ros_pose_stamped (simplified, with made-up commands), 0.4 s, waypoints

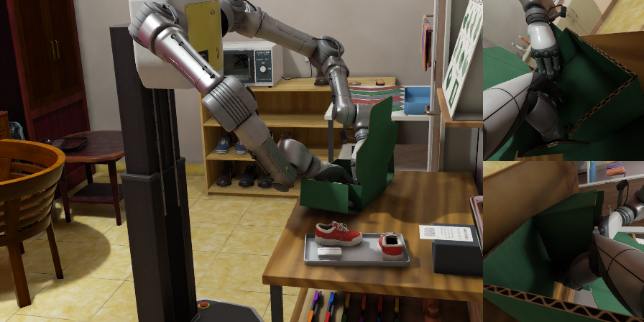R 585 -54 26, 73 -10 -68, 10 99 -4, 0, tips 17 42 134, 25 57 135, 6 57 134, -11 57 131. L 595 94 19, 27 -6 -96, 4 100 -5, 46, tips 14 -20 133, 25 -82 135, 6 -83 136, -11 -84 131. Base. Camera 1005 -1644 673, -41 86 -30, 91 42 -5
right_pose: {position: {x: 0.5845, y: -0.0539, z: 0.0256}, orientation: {x: 0.038, y: 0.916, z: -0.040, w: 0.397}}
right_gripper: {position: 0.0000}
right_thumb: {thumb_x: 0.0171, thumb_y: 0.0418, thumb_z: 0.1339}
right_index: {index_x: 0.0254, index_y: 0.0570, index_z: 0.1353}
right_middle: {middle_x: 0.0059, middle_y: 0.0567, middle_z: 0.1344}
right_ring: {ring_x: -0.0114, ring_y: 0.0573, ring_z: 0.1313}
left_pose: {position: {x: 0.5950, y: 0.0939, z: 0.0190}, orientation: {x: 0.017, y: 0.990, z: -0.029, w: 0.137}}
left_gripper: {position: 0.0463}
left_thumb: {thumb_x: 0.0137, thumb_y: -0.0199, thumb_z: 0.1329}
left_index: {index_x: 0.0248, index_y: -0.0820, index_z: 0.1345}
left_middle: {middle_x: 0.0060, middle_y: -0.0829, middle_z: 0.1357}
left_ring: {ring_x: -0.0112, ring_y: -0.0842, ring_z: 0.1313}
base: {forward: 0.0000, left: 0.0000, turn_left: 0.000}

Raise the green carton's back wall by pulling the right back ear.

right_pose: {position: {x: 0.5917, y: -0.0563, z: 0.0137}, orientation: {x: 0.035, y: 0.905, z: -0.046, w: 0.421}}
right_thumb: {thumb_x: 0.0182, thumb_y: 0.0503, thumb_z: 0.1316}
right_index: {index_x: 0.0242, index_y: 0.0516, index_z: 0.1334}
right_middle: {middle_x: 0.0059, middle_y: 0.0564, middle_z: 0.1343}
right_ring: {ring_x: -0.0114, ring_y: 0.0575, ring_z: 0.1313}
left_pose: {position: {x: 0.5919, y: 0.0958, z: -0.0007}, orientation: {x: 0.014, y: 0.991, z: -0.037, w: 0.128}}
left_gripper: {position: 0.0476}
left_thumb: {thumb_x: 0.0136, thumb_y: -0.0189, thumb_z: 0.1340}
left_index: {index_x: 0.0251, index_y: -0.0822, index_z: 0.1356}
left_middle: {middle_x: 0.0060, middle_y: -0.0829, middle_z: 0.1358}
left_ring: {ring_x: -0.0113, ring_y: -0.0841, ring_z: 0.1313}
